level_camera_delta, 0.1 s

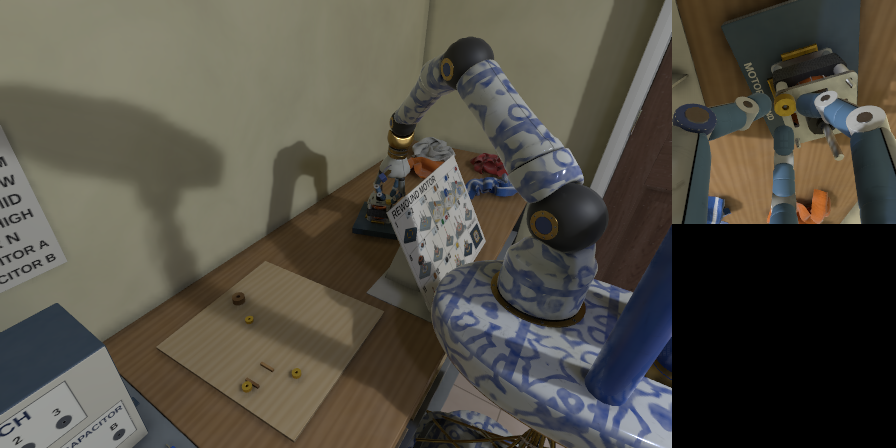R 171 555 1054, -6 99 13, -48 -14 87, 24, tips 0 -20 146, 17 10 147, -17 10 146. Base. Camera 681, 0 53 85, 100 0 0

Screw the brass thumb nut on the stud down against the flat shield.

R500500500500500500490t500505500i495497499m504498500 B500500500
